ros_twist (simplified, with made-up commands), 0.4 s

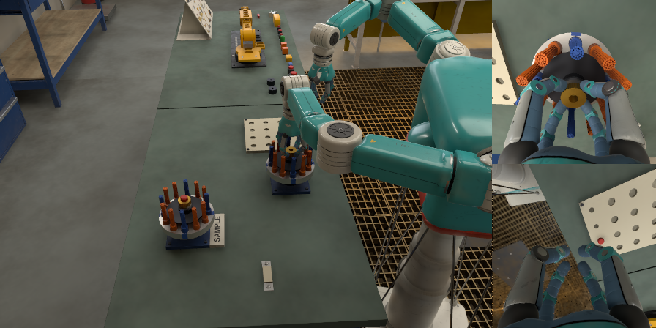R 408 -306 185, -1 0 -100, 59 -80 0, 21, tips 0 -17 123, 17 0 123, 0 17 123, -17 0 123. L 475 -67 128, 0 0 -100, -88 47 0, 28, tips 0 20 123, 21 0 123, 0 -21 122, -20 0 122. Base. Camera 396 964 890, 16 -77 -62, -98 -19 -2

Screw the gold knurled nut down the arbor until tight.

right_twist: {linear: {x: 0.000, y: 0.000, z: 0.000}, angular: {x: 0.00, y: 0.00, z: 0.00}}
right_gripper: {position: 0.021}
right_thumb: {thumb_x: 0.000, thumb_y: 0.000, thumb_z: 0.000}
right_index: {index_x: 0.000, index_y: 0.000, index_z: 0.000}
right_middle: {middle_x: 0.000, middle_y: 0.000, middle_z: 0.000}
right_ring: {ring_x: 0.000, ring_y: 0.000, ring_z: 0.000}
left_twist: {linear: {x: -0.001, y: 0.001, z: 0.001}, angular: {x: 0.01, y: 0.02, z: -0.06}}
left_gripper: {position: 0.035}
left_thumb: {thumb_x: 0.000, thumb_y: 0.046, thumb_z: 0.018}
left_index: {index_x: 0.058, index_y: -0.003, index_z: 0.024}
left_middle: {middle_x: 0.003, middle_y: -0.058, middle_z: 0.024}
left_ring: {ring_x: -0.058, ring_y: -0.003, ring_z: 0.024}
cmd_vel: {linear: {x: 0.000, y: 0.000}, angular: {z: 0.000}}
